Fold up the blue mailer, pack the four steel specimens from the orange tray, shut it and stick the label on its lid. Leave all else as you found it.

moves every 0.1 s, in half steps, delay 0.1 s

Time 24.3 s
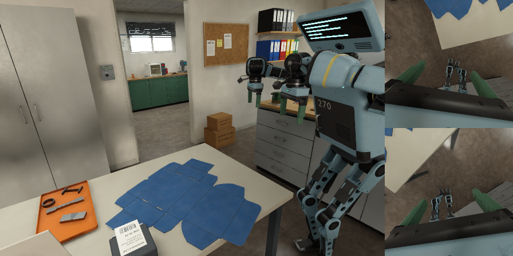C521 R586582539500600500489500599110e615539609 L597574445500600500489500599110e640535383

B519460536
B519460536
B518461536
B518461536
B517462535
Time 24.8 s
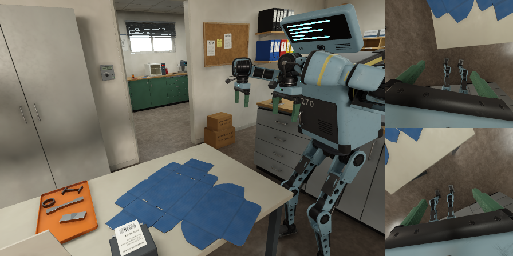C521 R569582543500600500475500597110e588539617 L593574451500600500475500597110e644535396

B517462535
B517463534
B517464533
B516466532
B515467531
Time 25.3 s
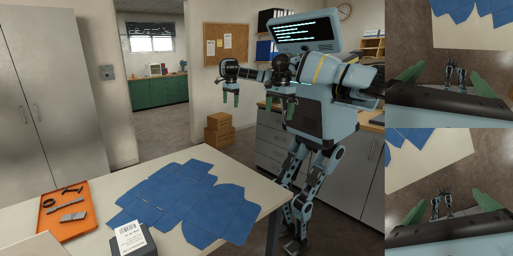C521 R553582545500600500463500593110e562539620 L588574456500600500463500593110e647535409

B515467531
B515468529
B514470527
B513472526
B512474525
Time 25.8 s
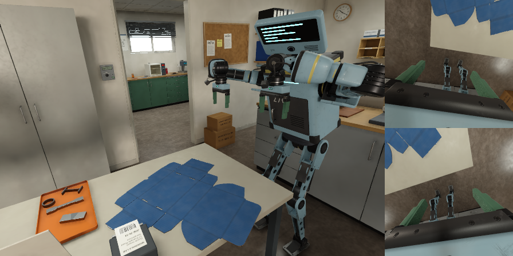C521 R539582544500600500453500588110e539539620 L584574460500600500452500588110e648535419

B511475523
B510477521
B509479520
B508481518
B508482516
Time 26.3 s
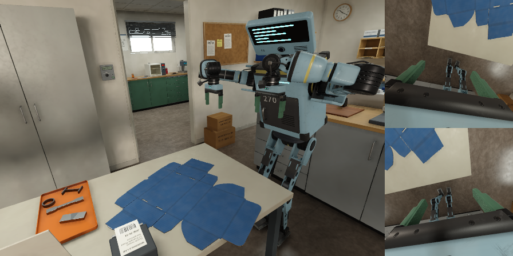C521 R529582542500600500445500584110e523539618 L581574463500600500445500584110e648535427

B507484514
B506487512
B505489510
B504491508
B503494506
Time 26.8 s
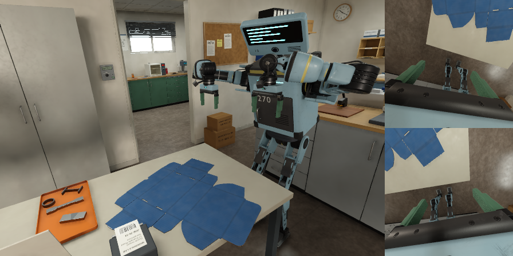C521 R522582541500600500441500581110e512539616 L578574464500600500441500581110e647535432

B502496504
hold
B500499501
B499498501
B499496503
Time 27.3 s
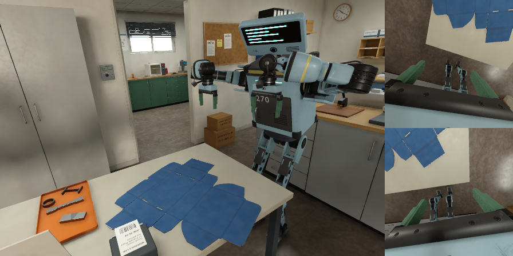C521 R521582540500600500440500580110e510539615 L578574464500600500440500580110e647535434

B499494505
B499492507
B499490508
B499489510
B499487511
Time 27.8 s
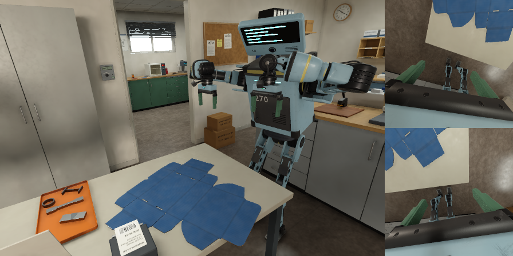C521 R520582541500600500438500579110e507539616 L578574466500600500438500579110e648535437

B498486513
B498484514
B498482516
B498480517
B497479519
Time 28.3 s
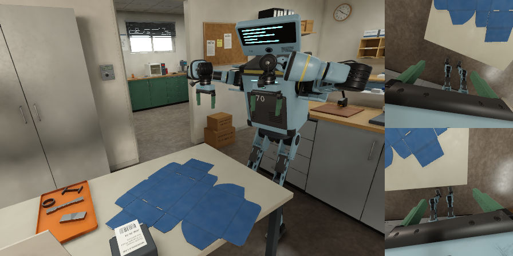C521 R517582542500600500434500575110e501539616 L580574470500600500434500575110e650535445

B497477520
B497476521
B497474522
B497473524
B497471525
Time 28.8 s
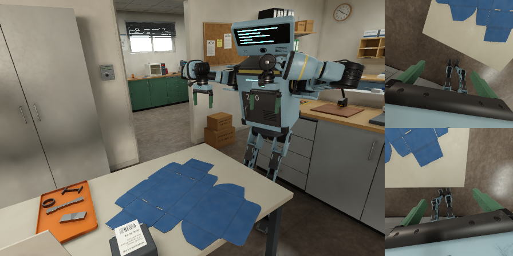C521 R513582544500600500429500570110e491539617 L581574477500600500429500570110e653535457

B497470526
B497469527
B497469528
B496467529
B496466530
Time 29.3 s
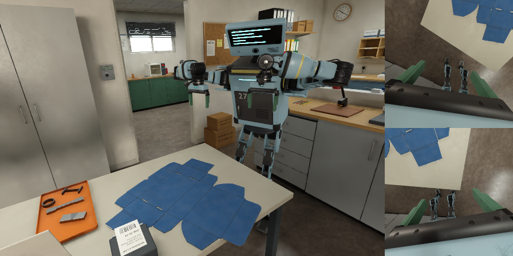C521 R507582546500600500422500563110e478539615 L581574486500600500422500562110e655535473

B496465531
B496463532
B496463532
B496462533
B496462534
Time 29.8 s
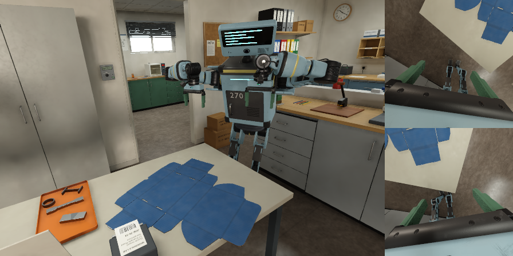C521 R500582547500600500415500553110e463539613 L581574497500600500415500553110e656535493

B496461534
B496460535
B496460535
B496460535
B496459535
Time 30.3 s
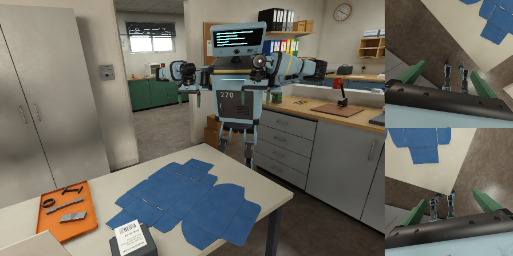C521 R492582547500600500409500541110e447539608 L579574508500600500409500541110e654535514

B496459535
B496460536
B496459536
B496459536
B496459536
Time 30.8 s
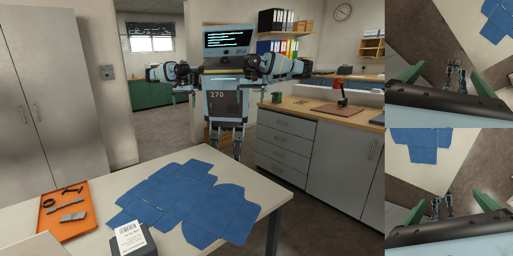C521 R484582547500600500404500529110e431539600 L575574519500600500404500528110e649535535

B496459536
B496460535
B496460535
B496461534
B496461534
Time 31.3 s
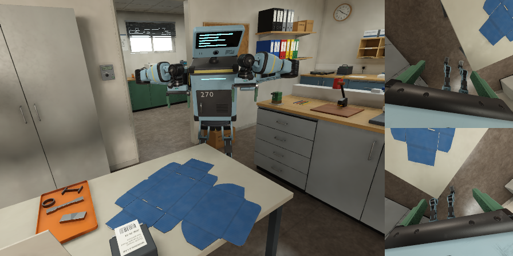C521 R477582545500600500401500515110e416539591 L570574530500600500401500515110e641535556

B496462533
B496463533
B496464532
B496464531
B496465530
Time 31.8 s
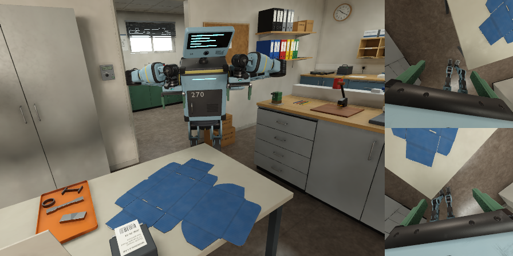C521 R470582542500600500400500503110e404539580 L565574539500600500400500502110e631535574

B496466530
B496467529
B497468528
B497470526
B497471526
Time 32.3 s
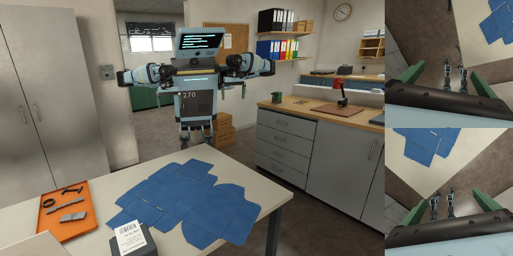C521 R463582539500600500400500492110e394539570 L558574547500600500400500491110e621535589

B497472525
B497473523
B497475521
B497477521
B497478520
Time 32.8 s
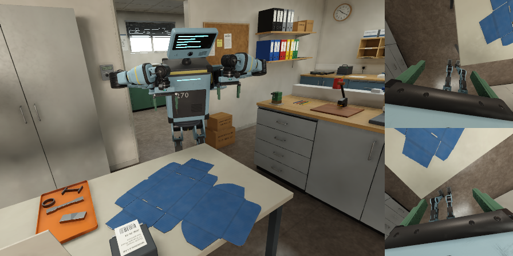C521 R459582536500600500402500483110e387539560 L552574553500600500402500482110e611535600

B498479518
B498481516
B498483515
B498484514
B498486512
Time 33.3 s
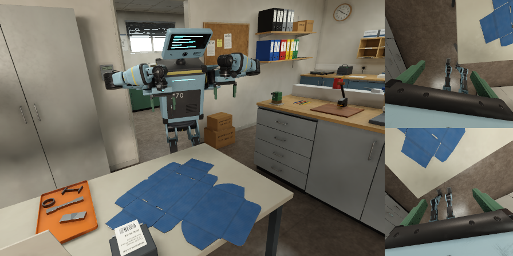C521 R456582534500600500403500476110e382539553 L548574556500600500403500476110e603535608

B498488511
B499490509
B499492507
B499493506
B499495505
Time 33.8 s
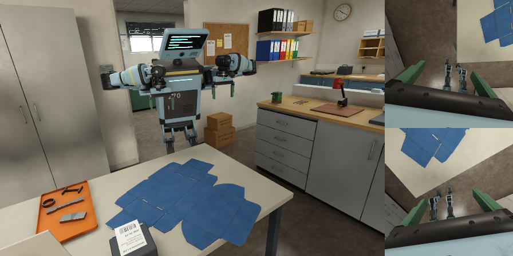C521 R454582532500600500404500472110e380539548 L545574559500600500404500472110e598535612

B500497503
hold
hold
hold
hold
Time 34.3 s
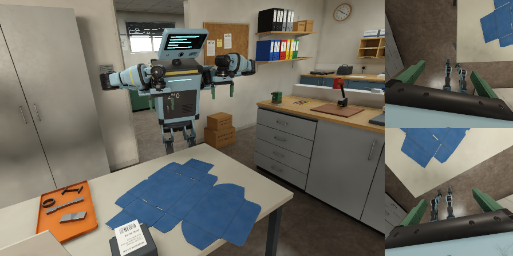C521 R454582532500600500404500471110e379539547 L545574559500600500404500471110e597535613

hold
hold
B501498502
B502495505
B503491507
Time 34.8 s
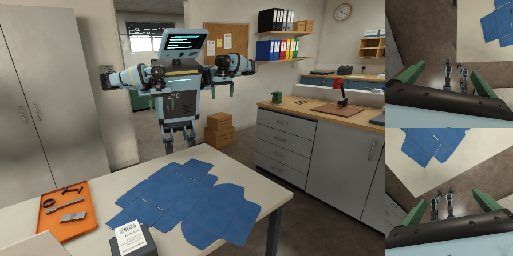C521 R454582532500600500404500471110e379539547 L545574559500600500404500471110e597535613

B504488509
B506486511
B507484514
B507481516
B508478519
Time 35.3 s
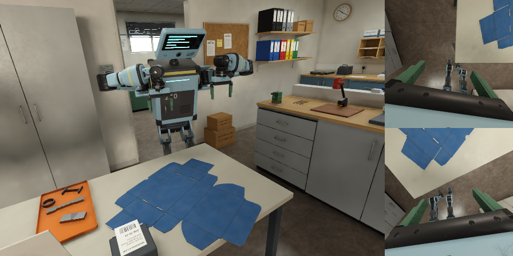C521 R453582527500600500405500468110e378539539 L543574558500600500406500467110e593535614

B510476520
B511474522
B511472524
B512470526
B513468527
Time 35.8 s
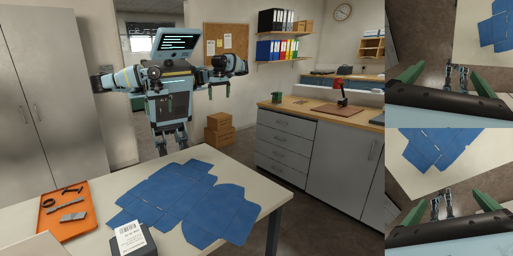C521 R452582517500600500408500460110e376539523 L539574555500600500408500460110e584535615

B513466528
B514465529
B515464531
B515463532
B516462532
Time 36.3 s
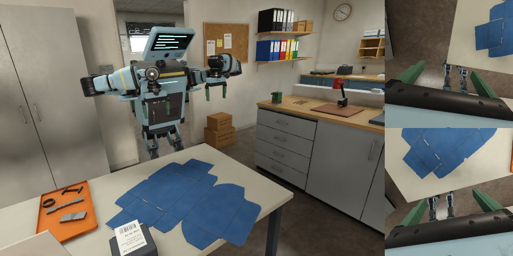C521 R451582503500600500413500450110e375539501 L533574550500600500413500450110e572535615

B516462532
B516461533
B516461533
B516461533
B516462533
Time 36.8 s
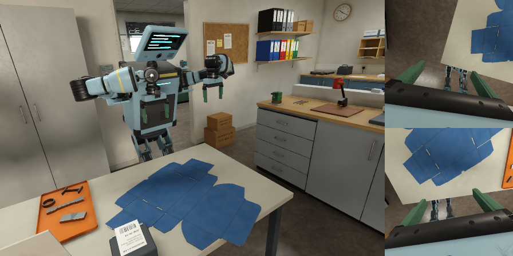C521 R452582487500600500420500440110e377539476 L528574544500600500420500440110e559535613

B515462533
B515462532
B515463531
B515464530
B514466529
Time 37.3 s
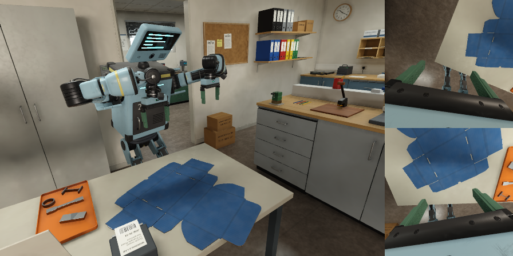C521 R455581472500600500428500430110e382539451 L524574538500600500428500430110e546535610

B513467529
B512469527
B512470525
B511472523
B510475521
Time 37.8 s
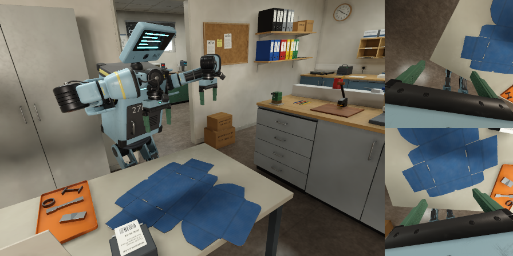C521 R460582459500600500436500423110e389539431 L521574532500600500436500423110e535535606

B509477519
B508479518
B507482516
B506484513
B505487510
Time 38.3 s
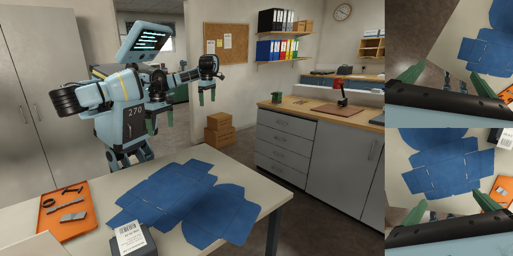C521 R463582451500600500442500419110e395539418 L519574528500600500442500419110e528535603

B504490508
B503493506
B502496504
hold
hold
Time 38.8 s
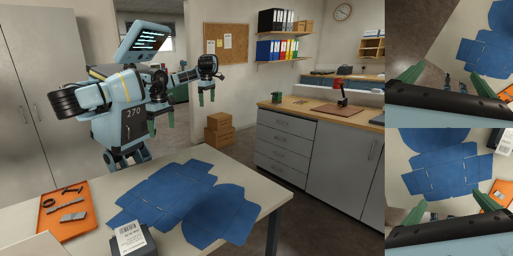C521 R465582447500600500444500417110e398539412 L518574526500600500444500417110e525535601

hold
hold
hold
R492516489 L494518491
R482536477 L487540482
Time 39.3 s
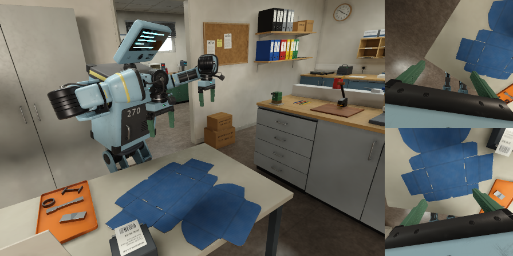C521 R465582447500600500444500417110e398539412 L518574526500600500444500417110e525535601

R468562457502500500500 L476568468498500500500
R460580444504500497496 L470588454496502501496
R455592437 L467602449498502502500
R452592435502502498500 L465604449498500502500e504542451
R450594435e428534494 L465606449496500501500e500544449
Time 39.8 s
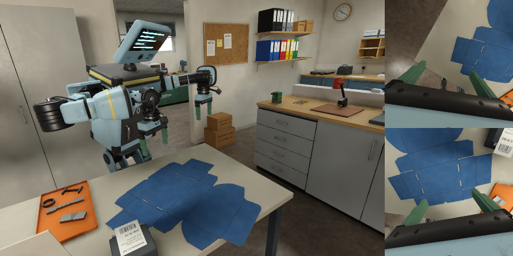C521 R456599435501600502444502417106e384549408 L512594516499600499444499417106e527544593

R450594435502500500496e435530499 L465606449496502501496e497552448
R453592437502500498500e441528502 L465604449e493554446
R450596435502500498500 L465608449496500503500e489558445
R453592437502500498500 L465604449e485558446
R455586441 L468596455496500501500e481556448
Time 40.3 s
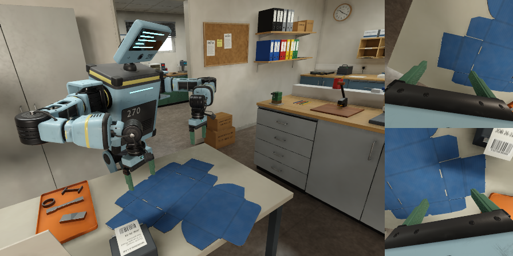C521 R443625418503600504443505418102e367557407 L502623502497600497443496418102e525558578

R466566453502502500500 L476576464e483544460
R477542469502502500497 L485550474498502500497
R489522486 L492526489498502500497
L497508496498500500500
hold
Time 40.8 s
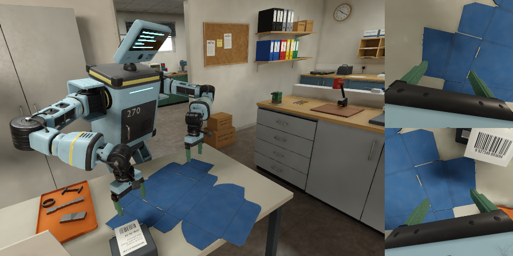C521 R435641407503600506443506418099e361562408 L496640494497600495443494418099e521568568

hold
hold
R500500500
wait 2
R492516491 L508516511
R485534482 L514534522
R475554474 L520554533
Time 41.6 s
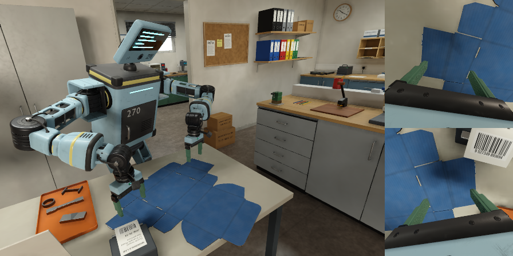C521 R436641407503600505443506418099e361562408 L496641494496600495443494418099e522569569

R474560468 L524560534
R477554473 L519556529
R489536484 L513538518
R495526493 L508526509
R498520498 L503522504e499504496
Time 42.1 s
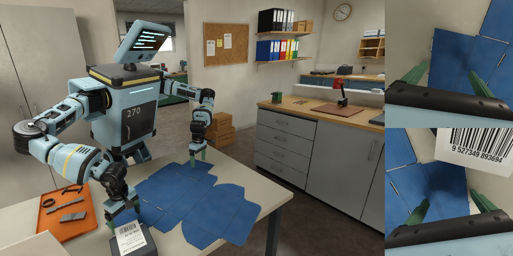C521 R430655400503600506442506418099e360566409 L502655502496600495443494418099e522575576

R500514500 L500514500
R500518500 L500514498
hold
hold
hold
